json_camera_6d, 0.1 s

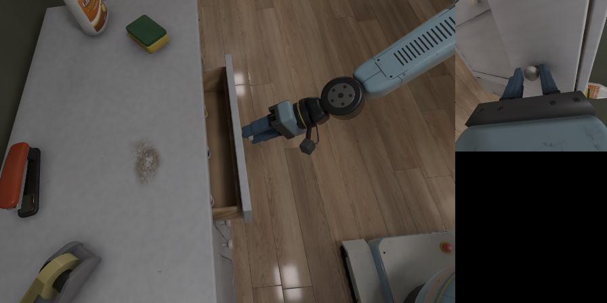R 61 -43 657, -83 30 48, -56 -30 -78, 35. Camera 645, -7 -41 -91
{"arm": {"position": [0.061, -0.043, 0.657], "rotation": [0.093, 0.906, -0.414, -0.557, -0.297, -0.776], "gripper": 0.035}}

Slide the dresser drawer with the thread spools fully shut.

{"arm": {"position": [0.061, -0.043, 0.657], "rotation": [0.093, 0.906, -0.413, -0.556, -0.297, -0.776], "gripper": 0.002}}
